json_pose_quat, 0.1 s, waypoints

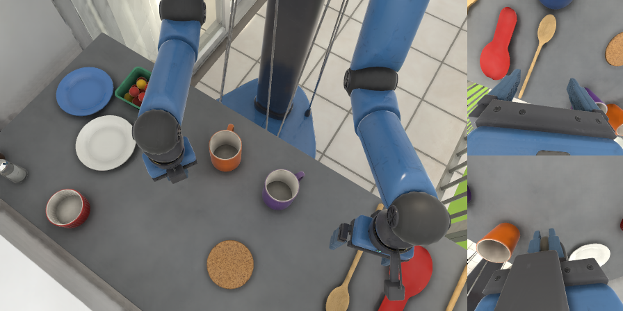R 521 -17 945, 0 0 -100, 79 -61 0, 17. L 496 397 981, 9 1 -100, 18 -98 0, 94. Base. Camera 675 207 1680, -32 -17 -93, -46 89 0
{"right": {"position": [0.521, -0.017, 0.945], "rotation": [0.001, -0.897, -0.441, -0.001], "gripper": 0.017}, "left": {"position": [0.496, 0.397, 0.981], "rotation": [0.003, -0.995, -0.091, -0.048], "gripper": 0.094}, "base": [0.000, 0.000, 0.000]}

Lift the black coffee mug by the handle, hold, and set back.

{"right": {"position": [0.521, -0.017, 0.897], "rotation": [0.000, -0.897, -0.441, -0.001], "gripper": 0.000}, "left": {"position": [0.496, 0.398, 0.981]}, "base": [-0.001, 0.000, 0.000]}
